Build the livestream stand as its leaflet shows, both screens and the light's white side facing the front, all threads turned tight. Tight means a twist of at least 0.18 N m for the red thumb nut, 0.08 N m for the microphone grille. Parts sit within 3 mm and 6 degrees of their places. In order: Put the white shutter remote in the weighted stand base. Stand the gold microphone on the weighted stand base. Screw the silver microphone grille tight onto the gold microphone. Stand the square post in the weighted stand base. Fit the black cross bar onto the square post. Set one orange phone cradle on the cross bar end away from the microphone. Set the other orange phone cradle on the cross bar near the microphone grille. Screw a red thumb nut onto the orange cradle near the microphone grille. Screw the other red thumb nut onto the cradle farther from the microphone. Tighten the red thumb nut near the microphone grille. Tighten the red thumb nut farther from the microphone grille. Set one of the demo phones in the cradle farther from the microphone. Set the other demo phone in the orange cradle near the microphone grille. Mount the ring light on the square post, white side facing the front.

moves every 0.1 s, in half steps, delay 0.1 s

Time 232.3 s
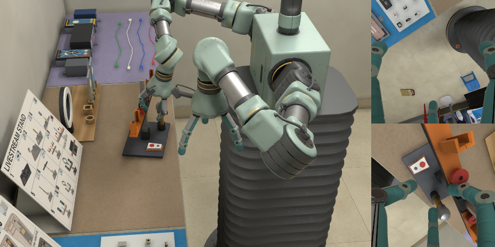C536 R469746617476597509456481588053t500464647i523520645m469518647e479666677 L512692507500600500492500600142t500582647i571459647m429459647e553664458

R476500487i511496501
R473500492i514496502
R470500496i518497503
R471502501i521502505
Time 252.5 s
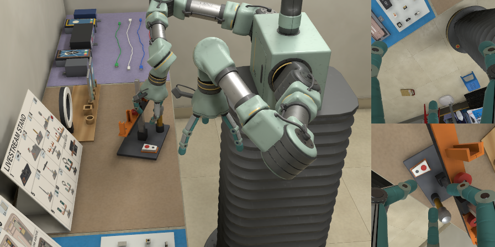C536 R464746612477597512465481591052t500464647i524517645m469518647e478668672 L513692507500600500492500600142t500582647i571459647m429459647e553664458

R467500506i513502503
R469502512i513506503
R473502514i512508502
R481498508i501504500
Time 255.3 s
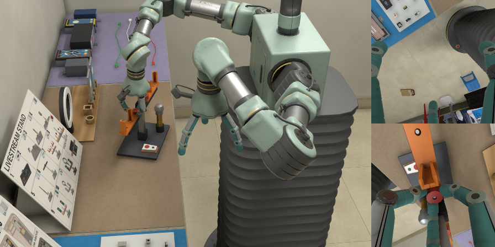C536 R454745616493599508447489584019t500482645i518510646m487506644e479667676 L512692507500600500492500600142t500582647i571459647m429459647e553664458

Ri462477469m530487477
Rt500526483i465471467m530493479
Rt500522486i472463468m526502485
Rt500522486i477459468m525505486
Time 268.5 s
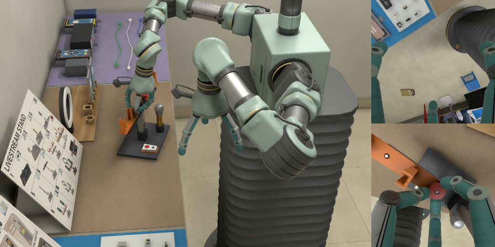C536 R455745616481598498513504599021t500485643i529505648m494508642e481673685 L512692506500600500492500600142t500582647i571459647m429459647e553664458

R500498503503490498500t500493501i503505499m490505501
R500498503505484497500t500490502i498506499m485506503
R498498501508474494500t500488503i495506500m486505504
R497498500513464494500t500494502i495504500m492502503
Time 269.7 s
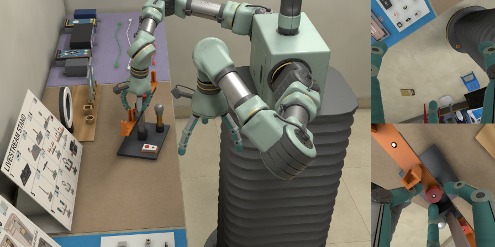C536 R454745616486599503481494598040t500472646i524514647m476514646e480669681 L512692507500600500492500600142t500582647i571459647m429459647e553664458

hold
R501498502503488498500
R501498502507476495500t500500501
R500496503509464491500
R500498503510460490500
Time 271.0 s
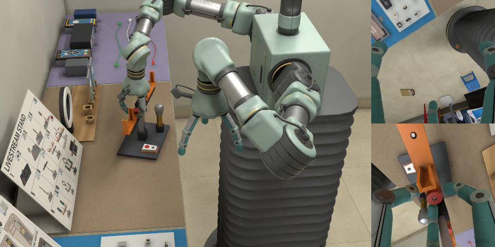C536 R454745616493599509447489584030t500478647i520512647m480512647e479666676 L512692507500600500492500600142t500582647i571459647m429459647e553664458

Rt500515493i481489490m519489490
Rt500525486i470482479m528484480
Rt500531481i464478470m534481473
Ri463479469m531482474
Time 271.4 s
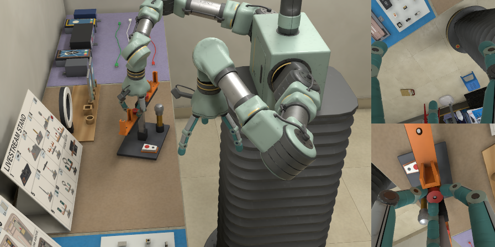C536 R454745616493599508447489584020t500482645i519509646m487508644e479666676 L512692507500600500492500600142t500582647i571459647m429459647e553664458

Ri462480469
R501494502i461480469m529482475
Ri461481470
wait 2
R501494502501504502500t500527483i461481469m529482476
R501494502498516504500
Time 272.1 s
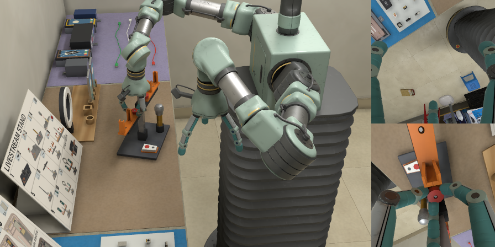C536 R454745616493599508446489584019t500483645i519509646m488508644e479666676 L512692507500600500492500600142t500582647i571459647m429459647e553664458

R504494502493528507500
R504494502491538511500
R504494502489544513500t501527483i459482469m527481477
R502494503489546513500t501527483i457484468m525480478e502520516
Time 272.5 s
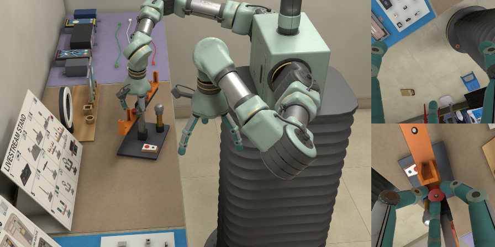C536 R454745616491599506461491592020t500483645i523506647m492510643e480667678 L512692507500600500492500600142t500582647i571459647m429459647e553664458

R501494502489546513500t501527482m522479479
R501494502488546511500t501527483i453487467m520479480
R500494503488548511500t501527483i451489466m519479481
R502496506488548511500t502519488i451489463m523488482
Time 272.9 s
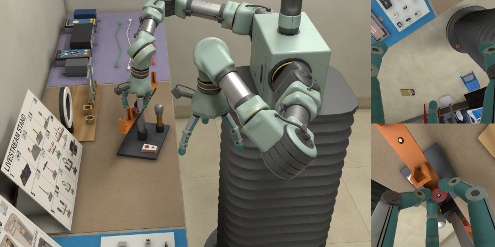C536 R454745616486599502484496599013t500490642i523503646m490502642e480670681 L512692506500600500492500600142t500582647i571459647m429459647e553663458

R505496507487546509500t502518489i451490462m526490481
R510500515486546508500t500517489i472490479m526494481
R512500516487544506500
R512500516491532504500m526493481
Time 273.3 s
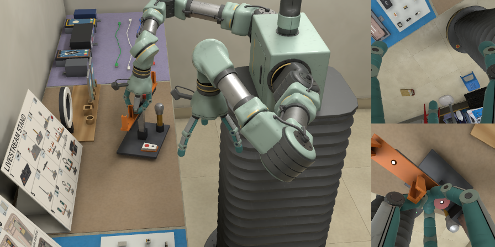C536 R454744615480598498507503600001t500494641i510496641m492497640e481672684 L512692506500600500492500600142t500582647i571459647m429459647e553663458

R510502515496520501500t500516490i472494482m525494483
Rt500513493i476498487m521496488
Rt500510495i480500491m518498491
Rt500508496i483503493m515500493
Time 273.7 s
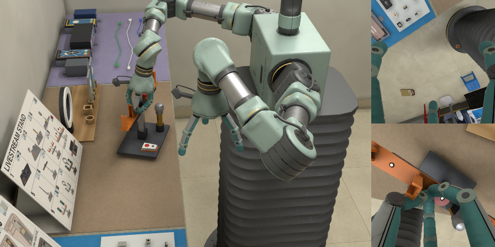C536 R454744615479598498514506599003t500493642i511494642m491497641e481673685 L512692506500600500492500600142t500582647i571459647m429459647e553663458

Rt500505498i487505496m511502496
Rt500502500i491507499m507504499
Rt500501500i493509500m505505500
R506504515500502497500t500499500i497506500m502503500
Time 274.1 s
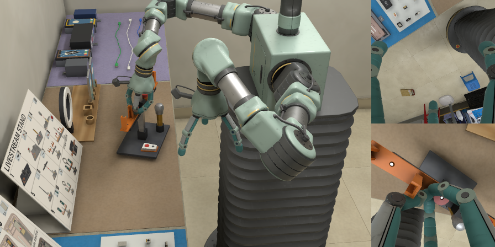C536 R454744615479598497515506599005t500492644i512493642m490499643e481673685 L512692506500600500492500600142t500582647i571459647m429459647e552663458

R505504514502500496500t500492501i503510502m495506502
R505504514502496496500t500485502i511515504m488511503
R504502512503494498500t500484502i514518505m486512503
R504502512505492497500i515522506m490510502
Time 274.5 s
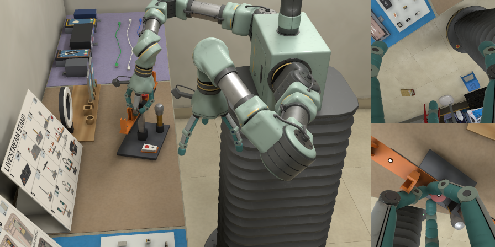C536 R455744615480598498512505599026t500478646i517493641m481508646e481673685 L512692506500600500492500600142t500582647i571459647m429459647e552663458

R504504512505492497500i514523507
R503506508507486495500i510520504
R498502501508474494500i500509501
R498498497513462494500i495501500
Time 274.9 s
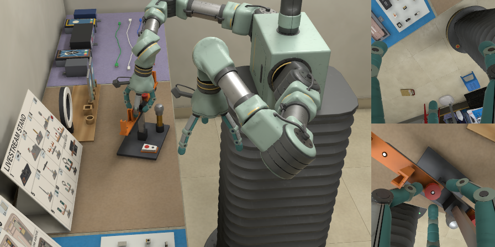C536 R455745617482598500505501600044t500473647i530517647m476514647e481672684 L512692507500600500492500600142t500582647i571459647m429459647e553663458

R498496497514454492500i494497499
R497496500511460492500
R500498503508474494500
Ri499499500
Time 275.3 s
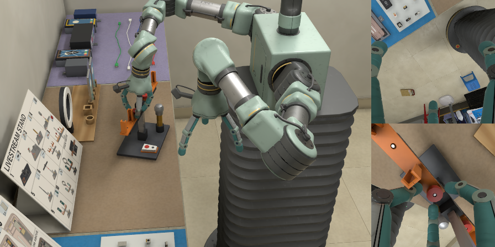C536 R454744616486599503483495598040t500473647i525515646m476514647e480670681 L512692506500600500492500600142t500582647i571459647m429459647e553663458

R502498503
hold
hold
hold
hold
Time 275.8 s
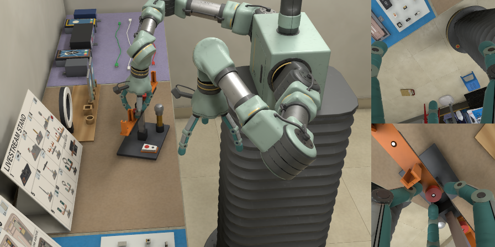C536 R454744616486599503481494598040t500473647i524514647m476514647e480669681 L512692506500600500492500600142t500582647i571459647m429459647e553663458

R500500500503488498500
R498500497505476494500
R498500497509466491500
R499498498510460490500
R500498500510456490500
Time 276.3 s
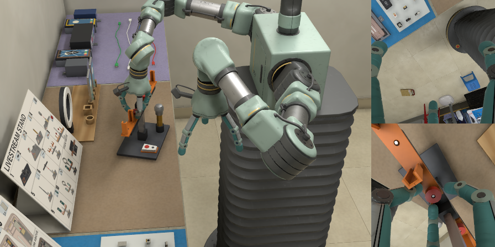C536 R454745616489599505468492594039t500473646i524514647m476514647e479668678 L512692506500600500492500600142t500582647i571459647m429459647e553663458

R500498500510458490500
R501500502507470493500
hold
Rt500499501
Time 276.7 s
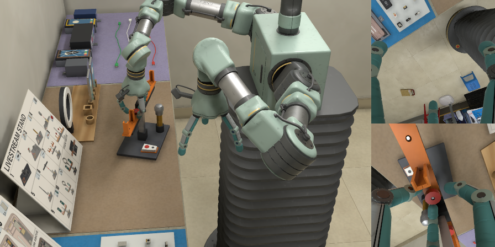C536 R453745615493599508449489585039t500473646i524514647m476514647e479666675 L512692506500600500492500600142t500582647i571459647m429459647e553663458

R502498503500498500500t500504500i497498500m504498500
Rt500512500i490494500m510494500
Rt500512500i490494500m510494500
Rt500504498i495497498m505497498
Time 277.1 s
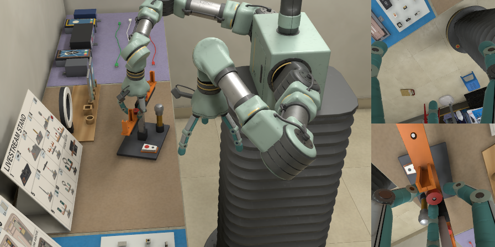C536 R454745615493599509447489584027t500480647i519511647m482511647e479666675 L512692507500600500492500600142t500582647i571459647m429459647e553663458

Rt500513493i483490490m516491490
Rt500523486i471483479m527484480
Rt500529482i464479471m534480472
Rt500529481i462480469m533480472
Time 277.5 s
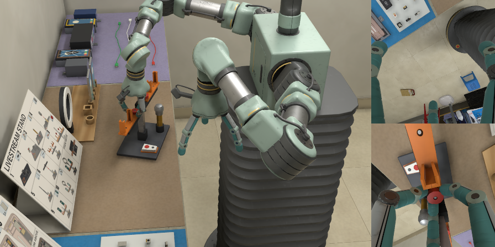C536 R454745616493599508447489584020t500483645i518509646m486509645e479666675 L512692507500600500492500600142t500582647i571459647m429459647e553663458

Rt500528482m532481473
hold
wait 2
R500496500500504503500
R500496500498514504500
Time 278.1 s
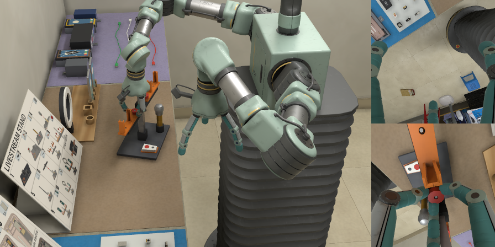C536 R454745616494599508446490584019t500484645i519509646m487509645e479667676 L512692507500600500492500600142t500582647i571459647m429459647e553664458

R500496500494528509500
R503496500493538510500i460482469m530480474
R503496500489544513500
R500494500489546513500t501526483i457485468m527479475
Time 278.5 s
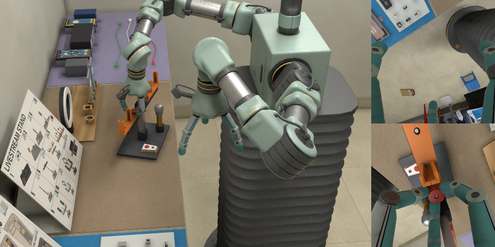C536 R454745616492599506458491590020t500484645i522507647m490510644e479668678 L512692507500600500492500600142t500582647i571459647m429459647e553664458

R500494500489546513500t501526483m525479476
R498494501489546513500t501525484i453487467m523485481
R502496503488546511500t501519488i453486463m527490480
R508498511489546508500t500517490i465490473m526495482
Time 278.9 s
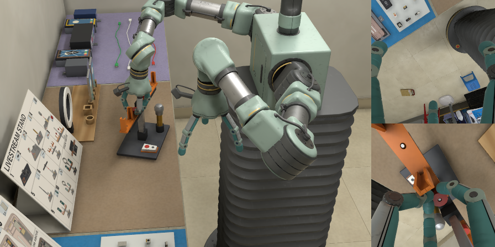C536 R453745614486599502481495598000t500495640i509501641m492495639e480670680 L512692506500600500492500600142t500582647i571459647m429459647e553663458

R512500516486546508500t500517489i473489478
R513498518486546508500i473489479m527494481
R512500516486544505500t500516490i473490480m526494482
R510502515490532503500t500514492i475493484m524496486
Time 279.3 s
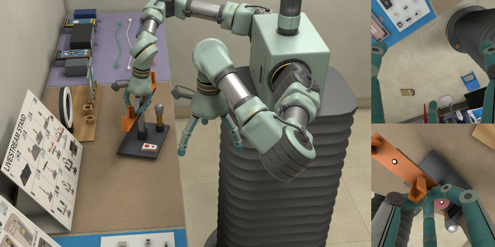C536 R454744614481598499505502600001t500494641i510497641m491496640e481672684 L512692506500600500492500600142t500582647i571459647m429459647e552663458

R508502511496520501500t500511494i478497487m521498489
R508502511t500509495i481500491m517500492
Rt500506498i485504495m514502496
Rt500503499i489506498m510504498
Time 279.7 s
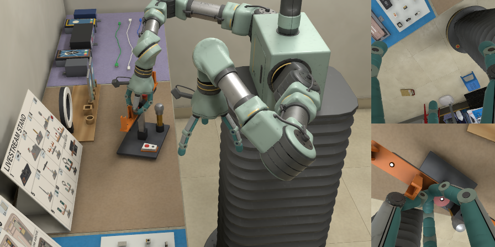C536 R454744614479598498514506599004t500493642i512494642m490496641e481673685 L512692506500600500492500600142t500582647i571459647m429459647e553663458

Rt500501500i491508499m507505499
Rt500500501i493509500m506506500
Rt500499501i494510501m504506501
R505502514500502497500t500497501i498507501m501503501
R505502514502500496500t500491502i503510503m495507502
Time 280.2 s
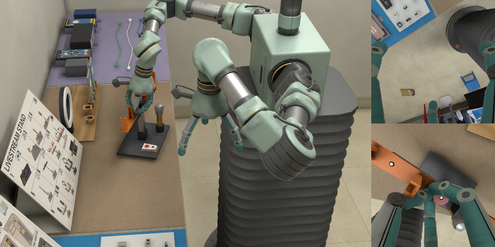C536 R454744614479598497515506599006t500492644i513493643m490500644e481673685 L512692506500600500492500600142t500582647i571459647m429459647e552663458

R505502514502496496500t500484502i510514503m488511502
R504502512503494498500t500484501i512518504m487511502
R503502510503492498500i513521505m491509502
R503502510505492497500i513523506
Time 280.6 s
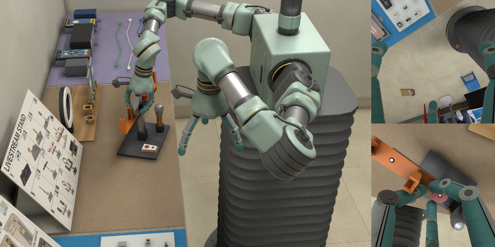C536 R454744615480598498511505599030t500475646i520494642m479510646e481672685 L512692506500600500492500600142t500582647i571459647m429459647e552663458

R503502508507486495500i509520504m498503500
R498500501508474494500i500512501m499501500
R498498497513464494500i496502500
R498498497514456492500i495497499
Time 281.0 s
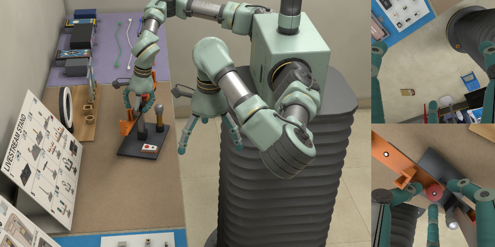C536 R454745616483599500502501600044t500473646i529518647m476514647e480671683 L512692507500600500492500600142t500582647i571459647m429459647e553664458

R497498500513460494500
R500498503508474494500t500500501i498497500
hold
Ri499499500
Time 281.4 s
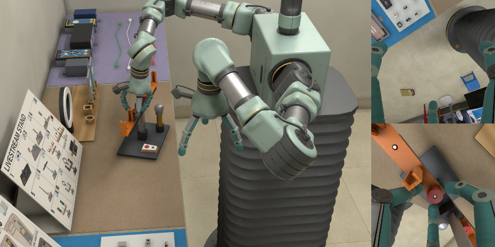C536 R454745615486599503482494598040t500472647i525514647m476514647e480669680 L512692506500600500492500600142t500582647i571459647m429459647e553663458

hold
hold
R501498502503488498500
R500498500507476495500
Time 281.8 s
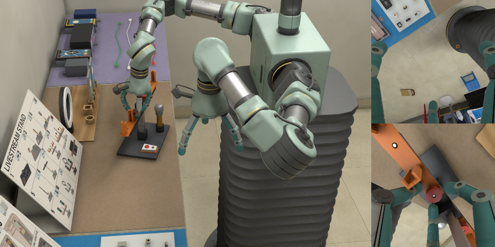C536 R454745616487599504480494598040t500472647i524514647m476514647e480669680 L512692506500600500492500600142t500582647i571459647m429459647e553663458

R498498501509464491500
R500500500510460490500
R500500500510458490500t500500499
R501500502510458490500
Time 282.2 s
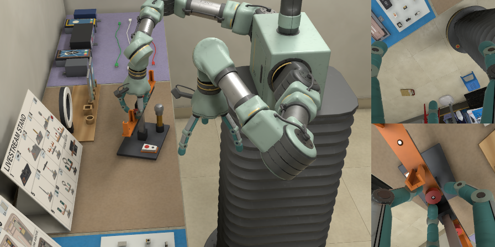C536 R453745615490599506459490591039t500473647i524514647m476513647e479667677 L512692506500600500492500600142t500582647i571459647m429459647e553663458

R502500503507468493500t500499500
hold
R502500503t500498501m500501500
hold
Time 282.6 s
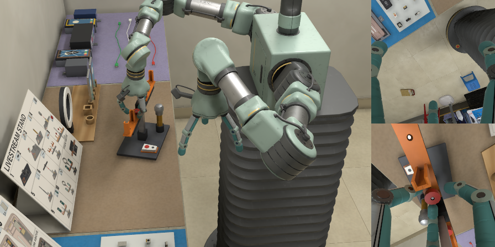C536 R453745615493599508447489584038t500473646i524514647m476513647e479666675 L512692506500600500492500600142t500582647i571459647m429459647e553663458

Rm500502500
hold
R502500503t500507500i493496500m507497500
Rt500511500i489494500m510495500
Rt500507500i494497500m505497500
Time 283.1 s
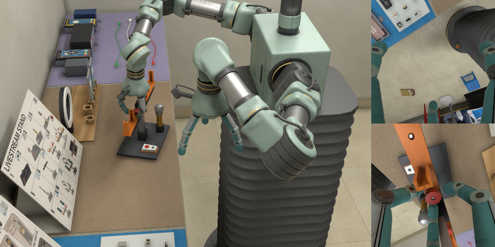C536 R453745615493599508447489584028t500479646i519511647m481511647e479666675 L512692506500600500492500600142t500582647i571459647m429459647e553663458

Rt500508497i489493495m511493495
Rt500517490i476486484m523487485
Rt500527483i465480472m533481473
Rt500529481i463480468m534480471
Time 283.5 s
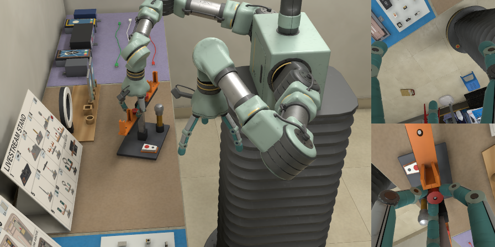C536 R453745616493599508447489584020t500482645i518509646m486509645e479666675 L512692507500600500492500600142t500582647i571459647m429459647e553663458

Rt500528482m532480472
Ri462481469m532481473
Rt500527483i462482469m531481473
Rt500526483
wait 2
R502494499498516504500
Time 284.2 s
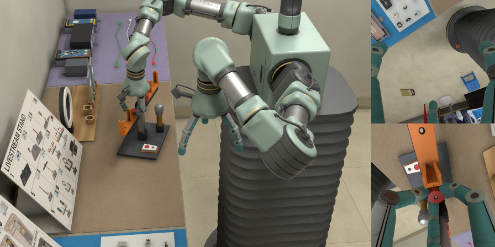C536 R454745616493599508446490584019t500484644i519508646m487509645e479666676 L512692507500600500492500600142t500582647i571459647m429459647e553664458

R502494499496528508500
R503496500493540510500
R503494500489544513500t501525484i459484469m529480475
R501494502489546513500t501525484i457485468m526479475
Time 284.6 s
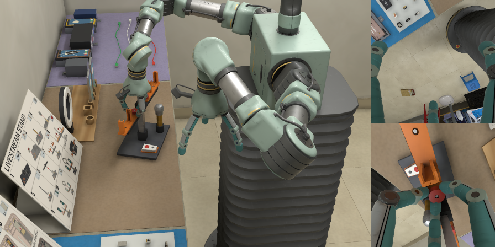C536 R454745616491599506461491592020t500484644i523506647m491511644e479667678 L512692507500600500492500600142t500582647i571459647m429459647e553664458

R500494500489546513500i455486468m524478477
R500494500489546513500t501525484i453488467
R501494502488546511500t501520487i451488462m525484479
R503496505485546510500t501517489i453489464m528487478
